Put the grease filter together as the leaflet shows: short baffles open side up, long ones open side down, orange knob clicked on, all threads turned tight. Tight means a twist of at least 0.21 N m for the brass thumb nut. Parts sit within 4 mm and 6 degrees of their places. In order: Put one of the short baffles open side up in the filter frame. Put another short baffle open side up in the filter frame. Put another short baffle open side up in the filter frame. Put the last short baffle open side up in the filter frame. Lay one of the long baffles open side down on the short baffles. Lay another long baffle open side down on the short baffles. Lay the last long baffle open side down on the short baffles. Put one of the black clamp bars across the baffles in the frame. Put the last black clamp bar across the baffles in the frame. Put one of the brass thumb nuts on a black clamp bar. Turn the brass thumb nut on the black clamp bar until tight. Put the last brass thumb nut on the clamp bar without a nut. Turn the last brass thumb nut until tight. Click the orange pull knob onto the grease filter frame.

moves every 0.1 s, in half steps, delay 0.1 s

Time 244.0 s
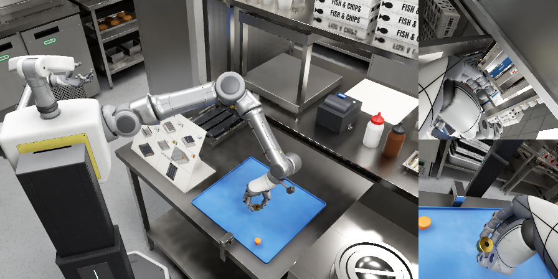C541 R534789486501600500400501494019t516533634i526569635m506568635r489545562e511682528 L336728657577437512439422487050t513483634i526416635m507416635r489456571e269758560

R477488605500468502500t501520493r500502499
R475494605500466500500t501520493
R473496606500466500500t501520494m500490496
R469496605500466502500t501520494
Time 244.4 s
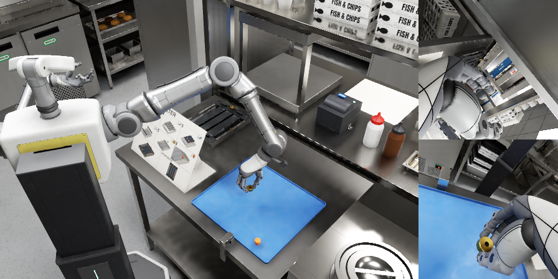C541 R529787510501600499405501469019t516534634i526570635m506568635r489547560e505668534 L336728657577437512439422487050t513483634i526416635m507416635r489456571e269758560

R466496601500464502500t501520493
R465496597500464502500t501520493
R463496594502464502500t501520493
R461496588502462502500t501520493
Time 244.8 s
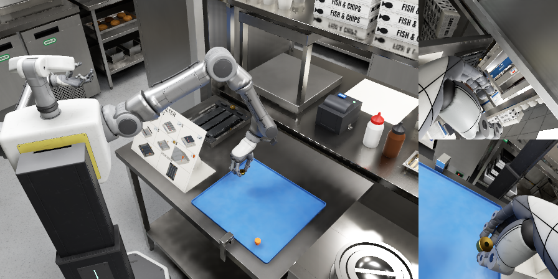C541 R522787532500600499417500445019t516534634i526569635m507568635r489547560e502663536 L336728657577437512439422487050t513483634i526416635m507416635r489456571e269758560

R460494584500462500500t501520493
R459494578500462500500t501520493
R459496576500462502500t501520493
R458496572500464502500t501520493i498489496
